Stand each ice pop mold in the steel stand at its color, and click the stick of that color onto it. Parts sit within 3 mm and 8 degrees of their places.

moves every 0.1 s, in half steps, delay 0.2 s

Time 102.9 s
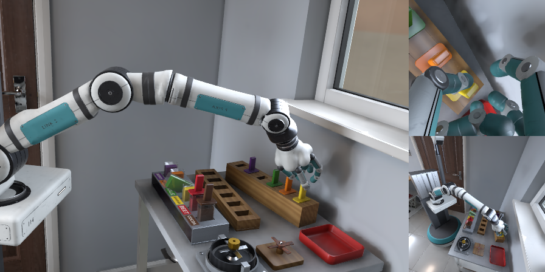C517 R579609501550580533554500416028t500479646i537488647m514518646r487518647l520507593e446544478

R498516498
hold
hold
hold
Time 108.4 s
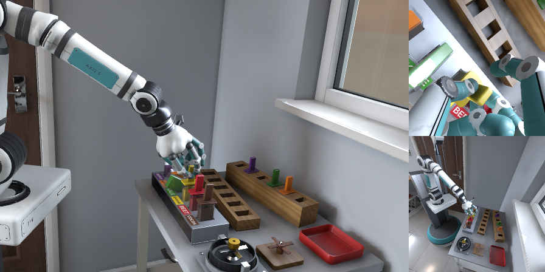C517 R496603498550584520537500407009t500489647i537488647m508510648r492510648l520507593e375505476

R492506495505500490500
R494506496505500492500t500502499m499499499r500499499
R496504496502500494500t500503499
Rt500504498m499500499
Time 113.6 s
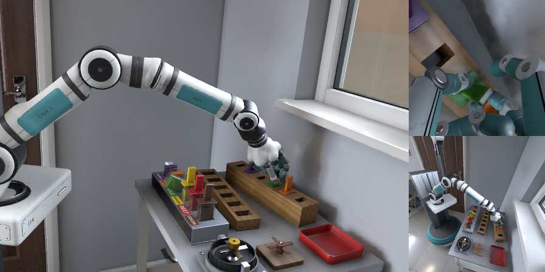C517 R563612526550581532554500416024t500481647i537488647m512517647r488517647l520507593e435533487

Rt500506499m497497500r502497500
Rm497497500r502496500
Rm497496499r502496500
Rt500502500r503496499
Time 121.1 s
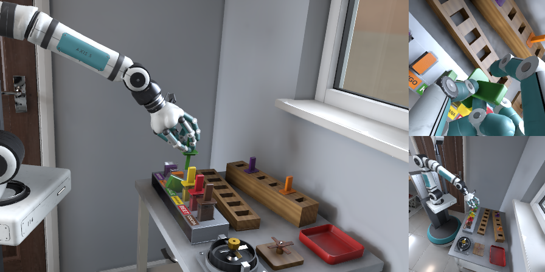C517 R493588512559579519536495407009t500489647i537488647m510511649r496512648l520507593e364505473

R601500516500494496500
R607508517500494496500
R605514517502494494500
R605516517502494494500
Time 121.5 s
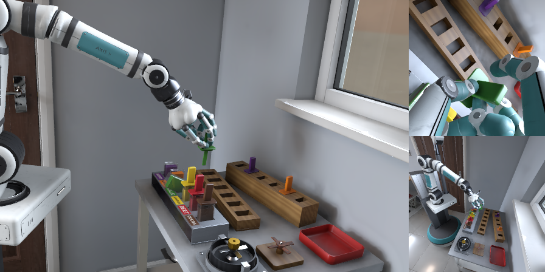C517 R510586516559578521540495408009t500489647i537488647m510511649r496512648l520507593e383506478

R605518517500492494500
R605520519500492494500
R603522519500494494500
R603522517500494494500
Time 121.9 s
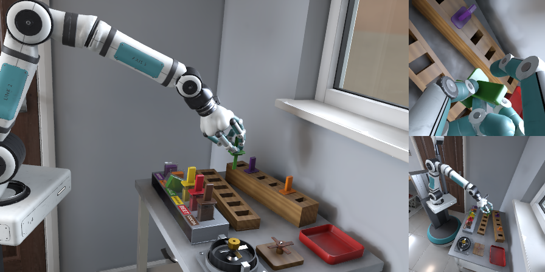C517 R533590520560576524544494411009t500489647i537488647m510511649r496512648l520507593e404511483

R599522516500494494500
R587524513500494496500
R559524509502496496500
R530522504
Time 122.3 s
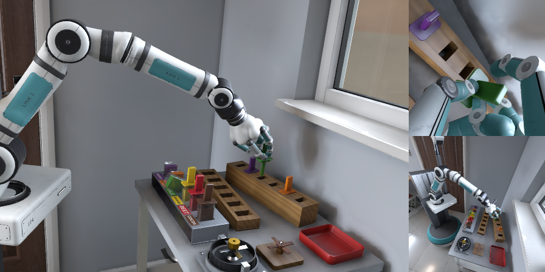C517 R557597524560575527549493413009t500489647i537488647m510511649r496512648l520507593e423522486

R508510501
R500500500
hold
hold
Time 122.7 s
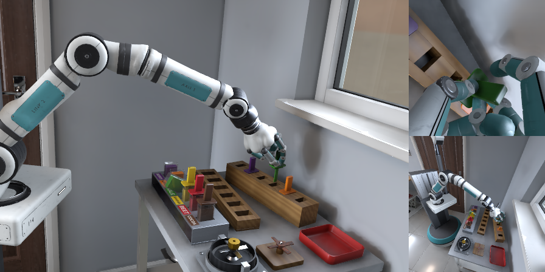C517 R562600525561574529549493413009t500489647i537488647m510511649r496512648l520507593e427525487

hold
hold
R496496498
hold
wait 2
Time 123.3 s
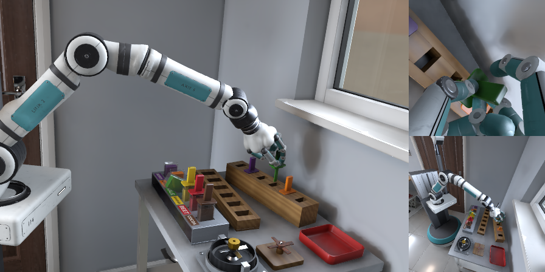C517 R561600525561574529549493413009t500489647i537488647m510511649r496512648l520507593e427525487

R496498500498498500500
R496502500
R496516498
R498534498
R498548498
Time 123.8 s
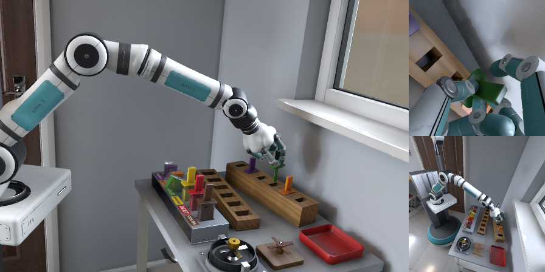C517 R561601525561574528550492414009t500489647i537488647m510511649r496512648l520507593e427525487

R498552500
R498542498
R496530498
R496518498
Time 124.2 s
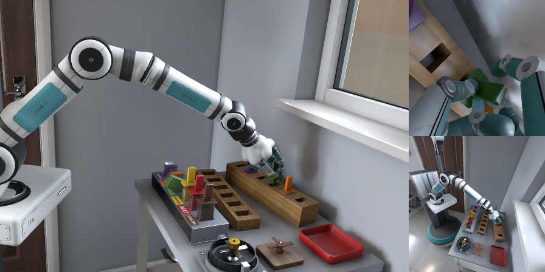C517 R561612525561574528550492414009t500489647i537488647m510511649r496512648l520507593e430528488

R498510498
R498506498
R498504498
hold
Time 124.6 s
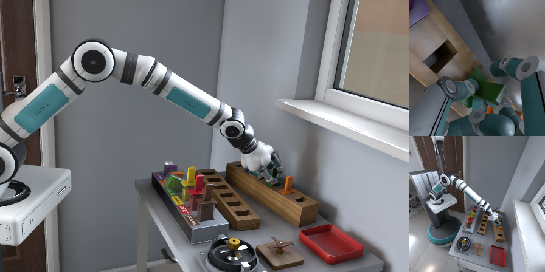C517 R561615525561574528550492414009t500489647i537488647m510511649r496512648l520507593e431529488

hold
hold
Rt500494500i509497502m502503500r498503500
hold
Rt500494500i509497501
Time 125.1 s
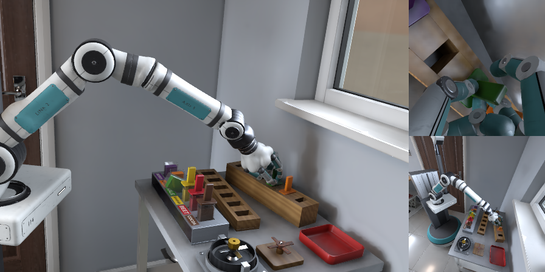C517 R561616525561574528550492414010t500488647i538487647m510512649r496512647l520507593e431529488

Rt500494500i507498500m502503500r497503500
Rt500494500i506498500m502504500r496502500
Rt500493500i507498500m502504500r496502500
Ri506498499m502504500r496502500
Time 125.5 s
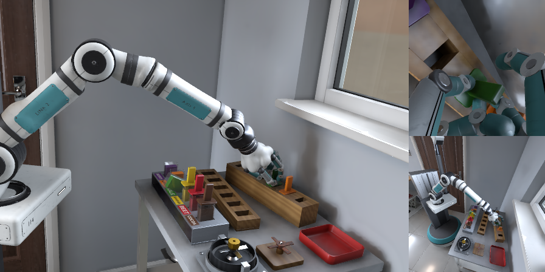C517 R561616525561574528550492414021t500481647i548484649m512515648r492515647l520507593e431529488

Ri506498499m502504500r496502500
Ri506498499m502504500r496502500
Ri507498499m502503500r496502500
Ri507498499m503503500r495502500
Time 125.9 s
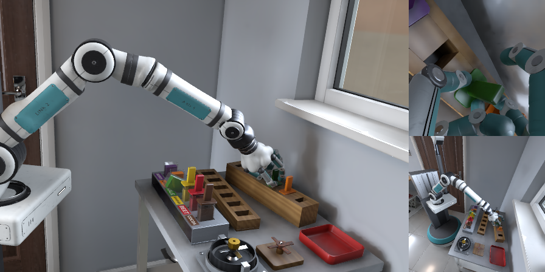C517 R561615525561574528550492414029t500476647i555482648m514520648r489516647l520507593e431529488

Rm503503500
R498496498r495502500
R498486498m501502499r495502500
R498468498m500500499
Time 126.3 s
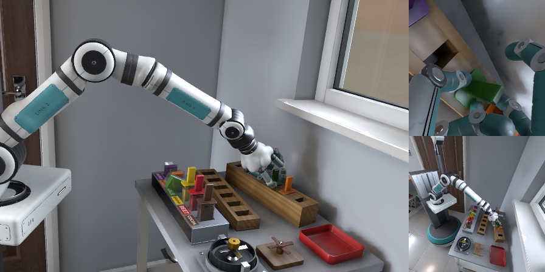C517 R561615525561574528550492414034t500476647i561480647m517523648r486518646l520507593e431529488

R498438498r497504500
R490418497m500500499r499505501
R457428490500502502500r500504501
R421450483502504504500m500500499
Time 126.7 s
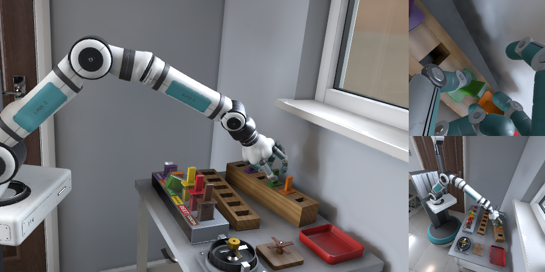C517 R561605525561574528550492414037t500476647i562480647m517523647r483521646l520507593e427526487

R400468478502504504500
R396476475502504504500
R394482477501504506500
R394486477501504506500
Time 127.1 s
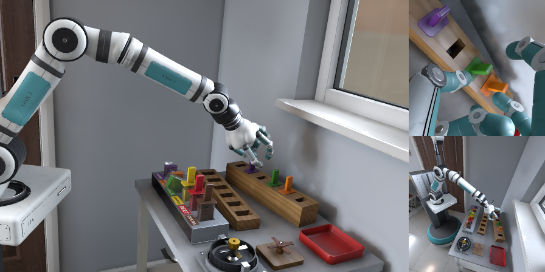C517 R539596520560575527547494412038t500476647i562480647m517523646r483523647l520507593e410514484

R394486477500504506500
R394486475500506506500
R396486475501506506500
R396488475501504506500
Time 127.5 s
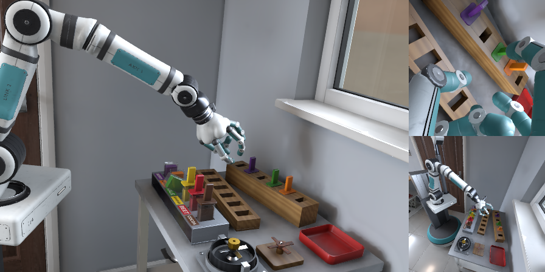C517 R520594516558577526545496411038t500476647i562480647m517523646r483523647l520507593e391507480

R394490475499504508500
R394490477499504508500
R400494478501506506500
R409498478
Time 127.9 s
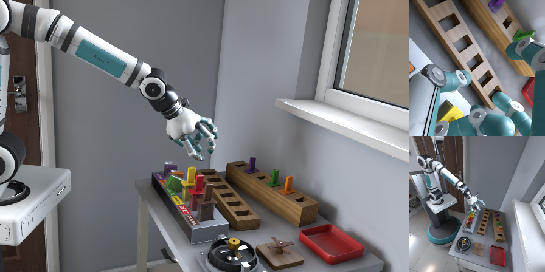C517 R497592512556579524542498409038t500476647i562480647m517523646r483523647l520507593e370505475

R437508485500502504500
R467514491
R488512497
hold
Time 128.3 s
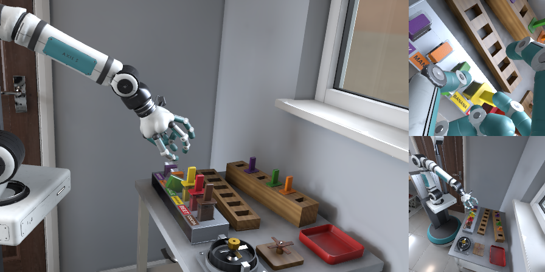C517 R483593509555580523540499408038t500476647i562480647m517523646r483523647l520507593e357506472

hold
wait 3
R502498498
hold
R500500496
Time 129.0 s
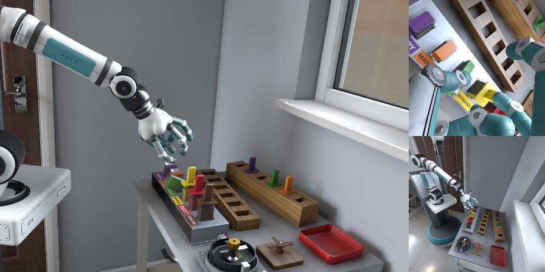C517 R483594509555581523540500408038t500476647i562480647m517523646r483523647l520507593e357506472

hold
hold
hold
B500501500
R500498494 B499502500
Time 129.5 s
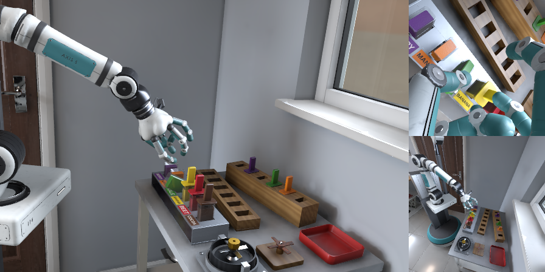C517 R483594509554581523540500408038t500476647i562480647m517523646r483523647l520507593e357506472

R503498490 B499503500
R503498488 B498505500
R503500484 B498506500
R503500484 B497507500
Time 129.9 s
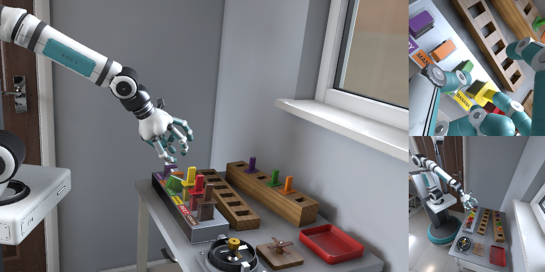C517 R484594508555581523540500408038t500476647i562480647m517523646r483523647l520507593e357506474

R504498480 B496509500
R504498476 B496510500
R506498476 B496511500
R508500475 B496512500
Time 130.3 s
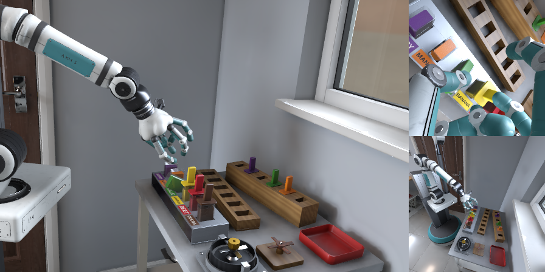C517 R483594508555581523540500408038t500476647i562480647m517523646r483523647l520507593e356506478

R508500471 B495513500
R507498468 B495513500
R507498468 B494514500
R509500467 B494515499
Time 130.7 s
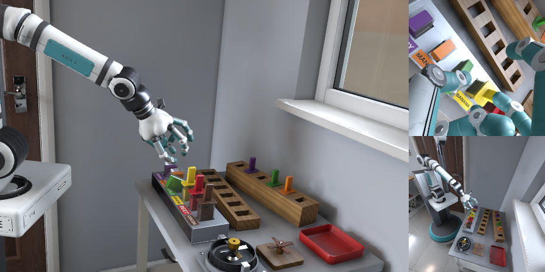C517 R484594508554581523540500408038t500476647i562480647m517523646r483523647l520507593e355506485

R509500467 B494515499
R509498465 B494515500
R509498465 B494516500
R509500465 B494516500
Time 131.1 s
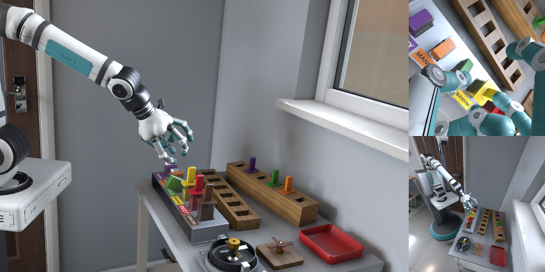C517 R484594508554581523540500408038t500476647i562480647m517523646r483523647l520507593e355506492

R509500465 B494516500
R509500465 B494516500
R509498465 B494516500
R509498467 B494515500
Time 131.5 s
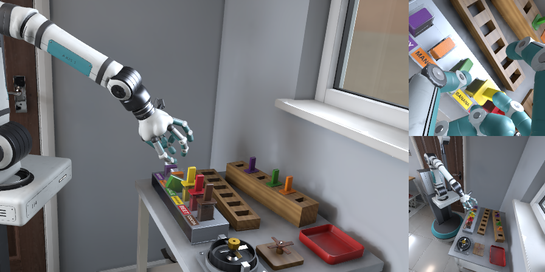C517 R484594507554581523540500408038t500476647i562480647m517523646r483523647l520507593e355506500

R507498466 B494515500
R507500468 B494514500
R506500470 B495513500
R506498472 B495512500
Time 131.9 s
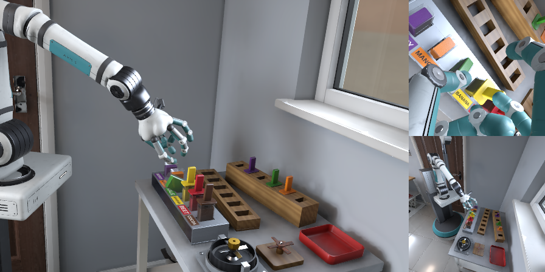C517 R483594507555581523540500408038t500476647i562480647m517523646r483523647l520507593e356505507

R506498474 B496512500
R506498476 B496511500
R506500478 B497510499
R506500480 B497508499
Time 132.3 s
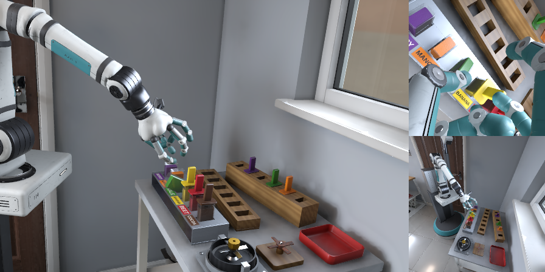C517 R483593507555581523540500408038t500476647i562480647m517523646r483523647l520507593e357505512

R503498482 B497507500
R501498486 B497506500
R501498490 B498505500
R501500492 B499503500
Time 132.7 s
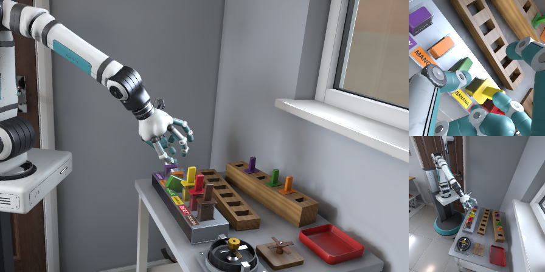C517 R483594507555581523539500408038t500476647i562480647m517523646r483523647l520507593e358505515

R500500494
hold
hold
hold
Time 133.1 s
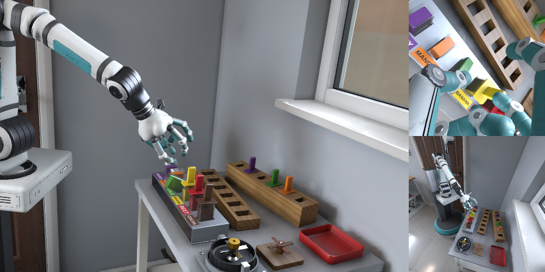C517 R484594507555581523540500408038t500476647i562480647m517523646r483523647l520507593e358505516

hold
R494508500503500492500
R492516499507500485500
R488524499510500479500
R486528499512500475500
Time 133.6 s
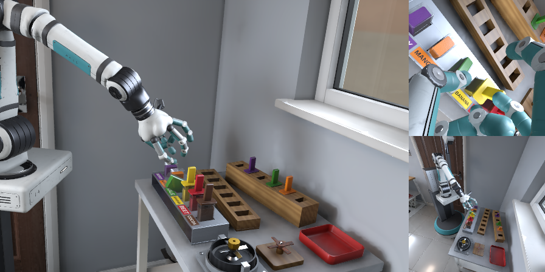C517 R483595507557578524539500408038t500476647i562480647m517523646r483523647l520507593e357505516

R484530497512500473500
R486528497512500471500
R488524497510500475500
R490518497508502481500
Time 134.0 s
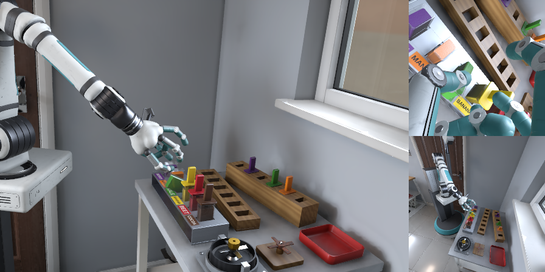C517 R481601507570564530540500408038t500476647i562480647m517523646r483523647l520507593e356505516

R494510498503502488500
hold
hold
hold
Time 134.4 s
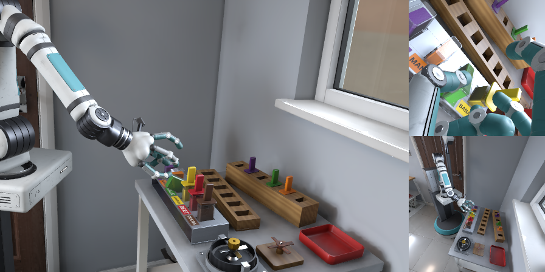C517 R479604507578554532539500408038t500476647i562480647m517523646r483523647l520507593e358505516

R500500500502498498500
R500506500502500496500
R498518500
R498530500
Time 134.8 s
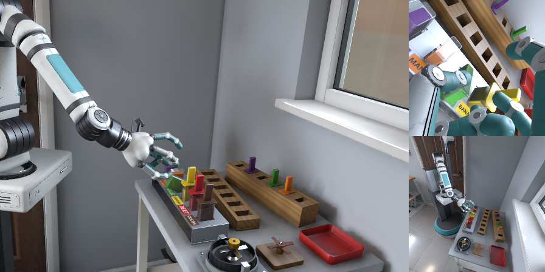C517 R480604507578553533539500408038t500476647i562480647m517523646r483523647l520507593e359505516

R500538500
R500540498
R498532498
R498524498
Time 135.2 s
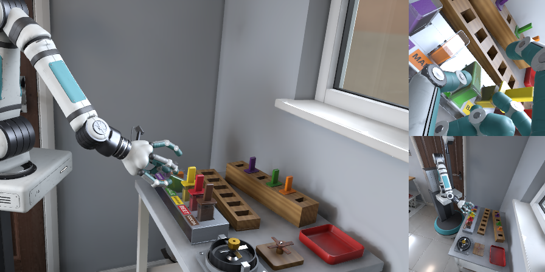C517 R480612507579552533539500408038t500476647i562480647m517523646r483523647l520507593e365505513

R498512500
hold
hold
hold
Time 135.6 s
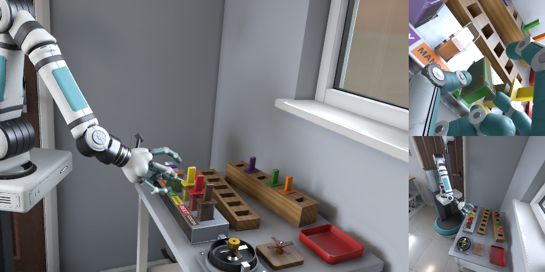C517 R479615507579552533539500408038t500476647i562480647m517523646r483523647l520507593e368505512

hold
Rt500506501m497497501r503497501
hold
Rt500507500
Rm497496500r503495499
Rm497496499r503496499
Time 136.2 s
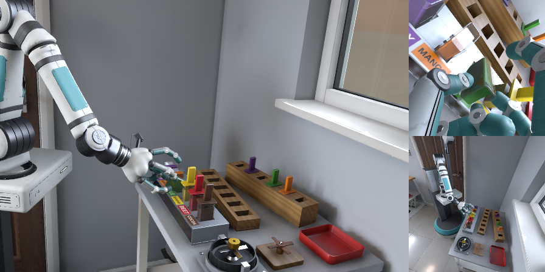C517 R479615507579552533539500408030t500481648i562480647m515521647r485521648l520507593e368505512

Rt500504499m497495499r503495499
Rt500505497m496494498r503494498
Rt500507496m496493498r504494498
Rt500509495m496492497r504493497
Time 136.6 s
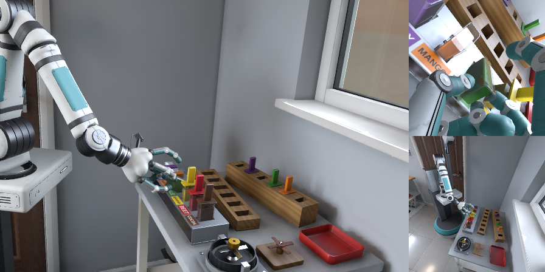C517 R479615507579552533539500408026t500482648i562480647m513518648r487518648l520507593e368505512

Rt500510495m496492496r505492496
Rt500511494
hold
R498496498
R498486498
R500476500
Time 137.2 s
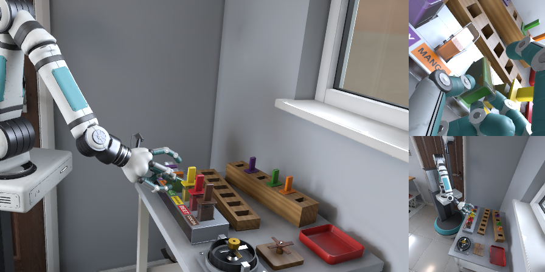C517 R479615507579552533539500408025t500483647i562480647m513518648r487518647l520507593e368505512

R500464502498500506500
R502456502495500512500
R504458502492500519500
R508468503490500523500
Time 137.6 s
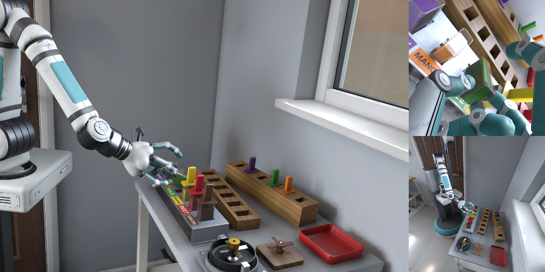C517 R480608507576556532539500408025t500483647i562480647m513518648r488518647l520507593e361505515

R510472503490500525500
R512476503490500527500
R512480503488500529500
R514484505487500533500
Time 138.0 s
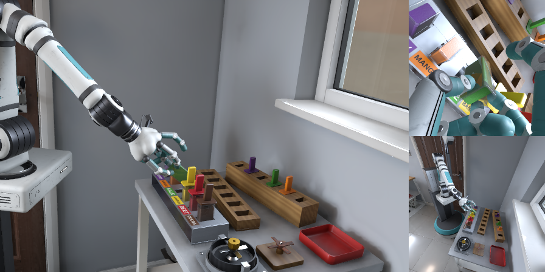C517 R482603508565571527539500408025t500483647i562480647m513518648r488518647l520507593e358505516

R514484505485500535500
R516488505485500535500
R518490505485500535500
R518494505485500535500
